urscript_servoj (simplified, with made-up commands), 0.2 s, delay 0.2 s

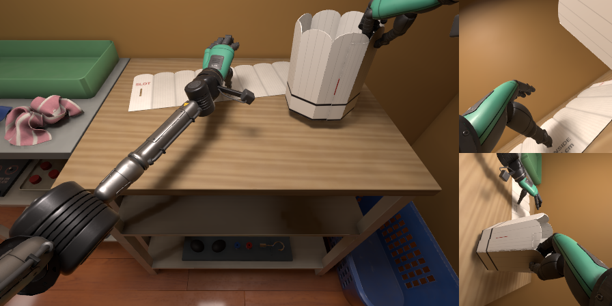R joints 75 49 -32 87 68 -75 -46, 668 -307 1015, 46 -26 -85, 53 85 3, 0, tips 16 41 124, 21 54 125, 5 52 124, -12 50 122, -28 50 109. L joints 63 3 -41 55 -42 -16 74, 810 -8 890, 78 -21 -59, -57 15 -81, 96, tips 15 12 123, 21 -106 124, 4 -106 125, -13 -107 122, -28 -104 102. Torso joints 174. Base. Head 0 36. Camera 180 0 1214, 66 0 -75, 0 -100 0
right: servoj([1.3076, 0.8534, -0.5553, 1.5229, 1.1891, -1.3066, -0.8110])
right: rq_move(255)
right: set_thumb([0.016, 0.041, 0.124])
right: set_index([0.021, 0.054, 0.125])
right: set_middle([0.005, 0.052, 0.124])
right: set_ring([-0.012, 0.050, 0.122])
right: set_little([-0.028, 0.050, 0.109])
left: servoj([1.0979, 0.0565, -0.7224, 0.9608, -0.7358, -0.2845, 1.2980])
left: rq_move(0)
left: set_thumb([0.015, 0.012, 0.123])
left: set_index([0.021, -0.106, 0.124])
left: set_middle([0.004, -0.106, 0.125])
left: set_ring([-0.013, -0.107, 0.122])
left: set_little([-0.028, -0.104, 0.102])
set_torso([0.174])
set_base([0.000, 0.000, 0.0000])
set_head([-0.0012, 0.6276])

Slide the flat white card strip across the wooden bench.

right: servoj([1.4177, 0.6670, -0.5810, 1.2063, 1.2282, -1.2407, -1.0643])
right: set_thumb([0.016, 0.056, 0.118])
right: set_index([0.020, 0.042, 0.120])
right: set_middle([0.004, 0.048, 0.123])
right: set_ring([-0.012, 0.048, 0.121])
left: servoj([1.0976, 0.0571, -0.7228, 0.9620, -0.7350, -0.2844, 1.2977])
